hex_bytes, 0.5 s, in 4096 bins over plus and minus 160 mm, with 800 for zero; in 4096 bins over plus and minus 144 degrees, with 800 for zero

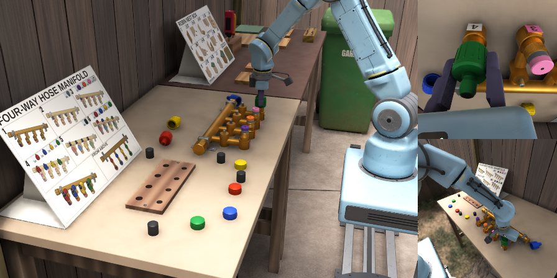R 180 589 1514, 0 100 1, -6 1 -100, 36. Camera 662, 0 44 90, 100 0 0

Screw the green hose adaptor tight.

73177C806802804B87A13
